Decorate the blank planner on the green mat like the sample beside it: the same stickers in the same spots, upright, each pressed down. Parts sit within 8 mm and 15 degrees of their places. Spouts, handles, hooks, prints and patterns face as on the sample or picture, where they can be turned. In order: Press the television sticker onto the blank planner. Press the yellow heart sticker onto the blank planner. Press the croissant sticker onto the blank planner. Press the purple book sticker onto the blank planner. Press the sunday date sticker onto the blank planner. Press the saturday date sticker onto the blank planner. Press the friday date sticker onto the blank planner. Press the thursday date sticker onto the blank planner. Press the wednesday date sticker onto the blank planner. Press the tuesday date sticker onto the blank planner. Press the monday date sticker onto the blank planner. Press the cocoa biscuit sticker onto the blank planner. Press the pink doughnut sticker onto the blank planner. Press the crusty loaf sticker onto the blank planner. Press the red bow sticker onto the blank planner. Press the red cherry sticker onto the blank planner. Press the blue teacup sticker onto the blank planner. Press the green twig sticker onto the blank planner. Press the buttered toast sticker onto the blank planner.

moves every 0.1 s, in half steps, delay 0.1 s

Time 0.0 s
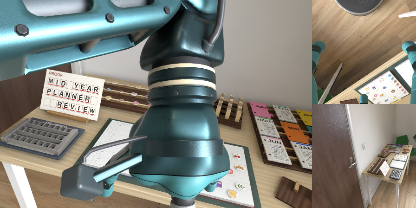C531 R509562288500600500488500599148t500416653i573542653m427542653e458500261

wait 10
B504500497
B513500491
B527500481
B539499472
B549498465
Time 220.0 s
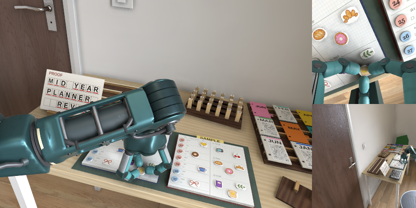C531 R500601337500600500535500406017t500483636i515509636m485509636e445550299

Rt500501500i499499500m500499500
Rt500499500i501500500m499500500
Rt500498500i501501500m499501500
Rt500497500i502501500m498501500
Rt500497500i503502500m497502500
Ri502501500
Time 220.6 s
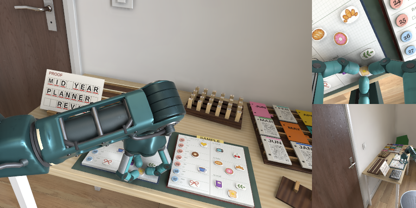C531 R500601337500600500535500406021t500481636i516509636m484509636e444550299

hold
Rt500499500
hold
Ri501501500
Rm499500500
hold
Rt500503501i498499501m502499501
R500494500t500508501i493496501m507496501
R500488500t500502499i497499499m503498498
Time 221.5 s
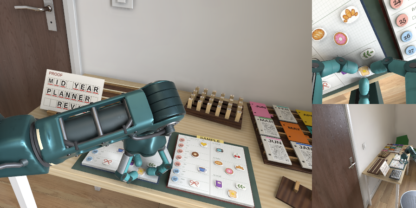C531 R500601337500600500535500406023t500481636i518510636m482510637e444550299

R500490500t500507495i490494493m510494493
R501494499t500512492i485491488m516491488
Rt500502502i498499502m502499502
Rt500499504i501501505m499501505
Rt500499502i498499501m501499501
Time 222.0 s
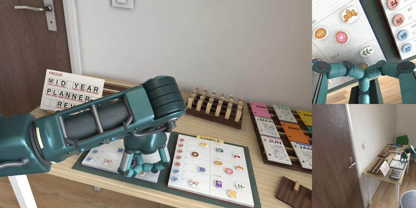C531 R500599337500600500535500406003t500490634i509505634m492505633e445550299

R500502500t500507495i491495493m509495493
R500504500t500501500i499499500m501499500
R500508500t500498502i502501502m498501502
R500508500m497502503
R500508500
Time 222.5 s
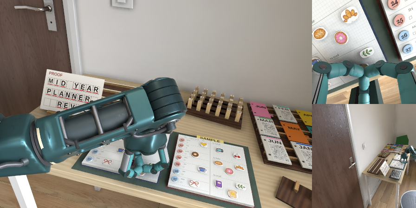C531 R500600337500600500535500406003t500490635i508505635m492505635e445550299

Rt500500501
hold
Ri501500501
Rm499501501
hold
R500500500t500499501
R500496500i501500502m499501502
R500486500t500499501
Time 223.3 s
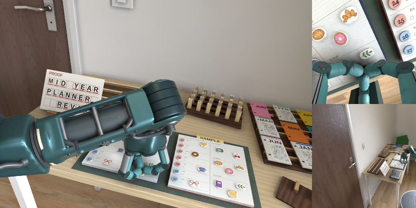C531 R500600337500600500535500406006t500489637i510506637m490506637e445550299

R499474501t500497500i503501500m498501500
R496474501503498497500t500492500i507504499m493504499
R492476503507496496500t500487500i511507499m489507499
R490474504511496494500t500484500i515508500m485508500
R489470506514494491500t500484504i516509506m484509506
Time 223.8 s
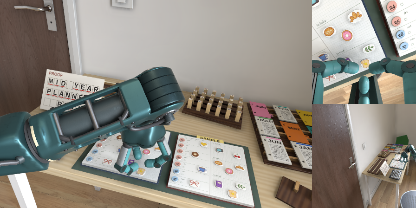C531 R499592338504600507537505407036t500473637i523513637m478513637e443551298

R487468507514494491500t500485510i515509512m485509512
R487470507513494493500t500484514i513507513m487507513
R489470506513494493500t500483511i516509510m484509510
R489470506514494491500t500487505
R486468506514492491500
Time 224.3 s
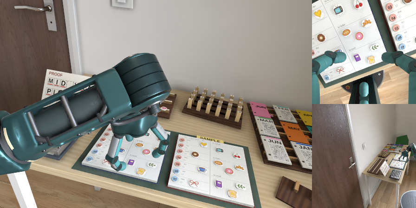C531 R496584340510598519543512411083t500450653i543525652m457525652e437551296

R486468506514492491500
R487470507513494493500t500498500
R489470506513494493500
R489468506514494491500
R487468507514492491500
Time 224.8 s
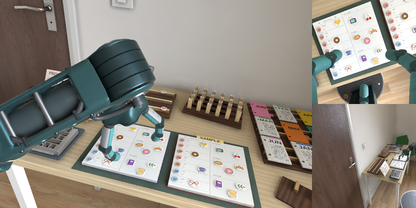C531 R493575342517593532550520416089t500446652i546526653m454526653e432550296

R487468507514492491500
R489470506513494493500
R487472507513494493500
R487470507513494493500
R489468506514494491500
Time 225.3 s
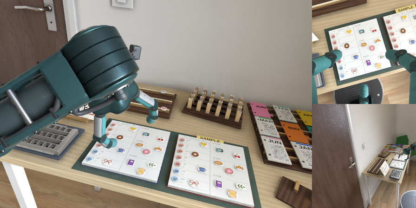C531 R489567344521587544557526422090t500446652i546526653m454526653e429550295

R489468506514492491500
R487470507514492491500
R490472507513494493500
R492476506511496494500
R493484504507496496500
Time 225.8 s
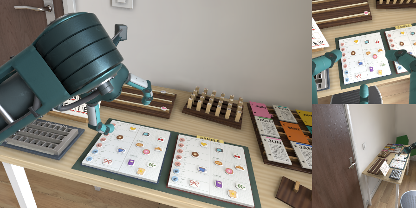C531 R486558347525579557564531430090t500446652i546526653m454526653e426550296

R497492503504498499500
hold
hold
hold
hold
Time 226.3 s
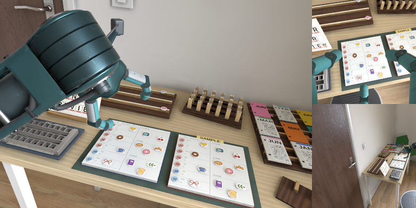C531 R486557347524578558564532430090t500446652i546526653m454526653e426550296

hold
hold
hold
hold
hold
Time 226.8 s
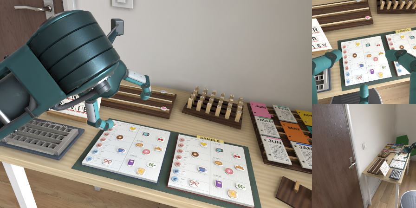C531 R486557347524578558564532430090t500446652i546526653m454526652e426550296

done
